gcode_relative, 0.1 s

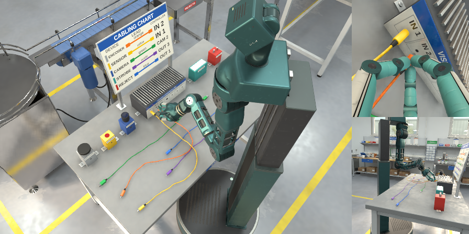R 382 -240 59, 64 -47 -61, -27 -88 40, 4, tips 0 -9 150, 8 5 155, -11 6 151. Base. Camera 168 665 1311, 9 -57 -82, -99 -15 0

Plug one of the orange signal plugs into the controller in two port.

G91 G1 X1.5 Y-1.7 Z-0.1 A0.0 B0.0 C0.0 S4.3
